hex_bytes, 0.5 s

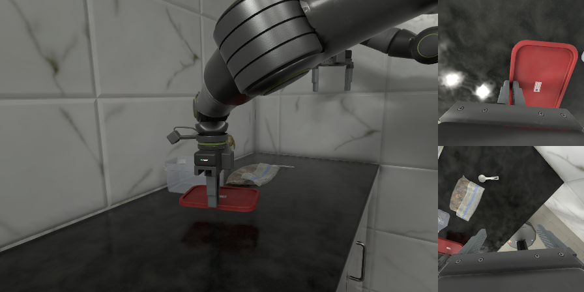R 388 -28 943, 0 100 0, 98 0 19, 110. L -18 226 575, 0 100 0, 27 0 96, 7. Camera 290, 0 17 98, 100 3 0

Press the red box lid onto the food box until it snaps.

800800800800800800000A91AF34897737F58A6F5A
